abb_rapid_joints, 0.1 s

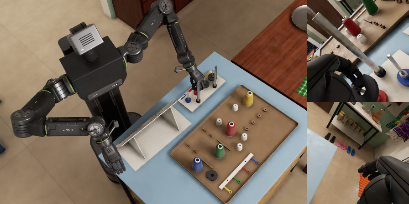R joints 130 38 -115 109 84 -67 72, 534 -118 396, 0 0 -100, 100 0 0, 81, tips 13 -10 103, 18 89 104, 3 90 105, -11 90 102, -24 88 86. L joints 75 126 -124 126 25 -18 56, 221 489 90, 0 0 -100, -97 -23 0, 48, tips 14 -9 104, 20 -70 105, 5 -68 105, -9 -36 47, -18 -35 43. Torso joints 742. Base. Camera 1179 -143 1763, -51 18 -84, 49 86 -11
T_ROB_R: MoveAbsJ [129.8,37.6,-115.0,108.6,84.4,-67.2,71.7], vmax, fine, tool0;
T_ROB_R: g_MoveTo 80.6;
T_ROB_R: Set_thumb [12.5,-10.4,103.3];
T_ROB_R: Set_index [17.7,89.0,104.3];
T_ROB_R: Set_middle [3.3,89.6,105.3];
T_ROB_R: Set_ring [-10.5,89.9,102.2];
T_ROB_R: Set_little [-23.7,87.8,85.8];
T_ROB_L: MoveAbsJ [75.4,126.4,-123.6,126.1,25.3,-17.5,55.8], vmax, fine, tool0;
T_ROB_L: g_MoveTo 47.6;
T_ROB_L: Set_thumb [14.2,-8.6,104.4];
T_ROB_L: Set_index [19.6,-70.0,105.3];
T_ROB_L: Set_middle [4.7,-67.7,105.0];
T_ROB_L: Set_ring [-8.8,-36.1,47.2];
T_ROB_L: Set_little [-18.3,-35.0,42.7];
Set_torso [741.8];
Set_base [0.0,0.0,0.0];

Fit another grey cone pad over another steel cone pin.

T_ROB_R: MoveAbsJ [129.8,37.6,-115.1,108.6,84.4,-67.2,71.7], vmax, fine, tool0;
T_ROB_L: MoveAbsJ [84.5,125.0,-133.5,122.2,19.8,-18.0,57.1], vmax, fine, tool0;
T_ROB_L: g_MoveTo 33.1;
T_ROB_L: Set_thumb [13.7,-21.7,103.4];
T_ROB_L: Set_index [19.4,-64.9,105.6];
T_ROB_L: Set_middle [5.4,-60.2,104.0];
T_ROB_L: Set_ring [-9.0,-36.4,47.1];
T_ROB_L: Set_little [-18.0,-35.0,42.7];
Set_base [0.1,0.0,0.0];
